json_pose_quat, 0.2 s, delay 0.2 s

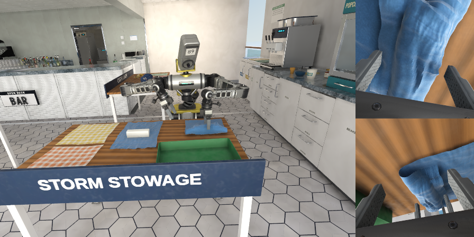R 414 -99 933, 6 42 -91, -99 16 0, 90. L 433 123 857, 0 0 -100, 100 8 0, 90. Base. Camera 1585 -16 1377, -93 -4 -38, -2 100 -6
{"right": {"position": [0.414, -0.099, 0.933], "rotation": [0.164, -0.633, 0.743, 0.141], "gripper": 0.090}, "left": {"position": [0.433, 0.123, 0.857], "rotation": [0.001, -0.680, -0.733, 0.001], "gripper": 0.090}, "base": [0.000, 0.000, 0.000]}

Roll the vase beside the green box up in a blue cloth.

{"left": {"position": [0.433, 0.123, 0.837], "rotation": [0.000, -0.680, -0.733, 0.000]}}
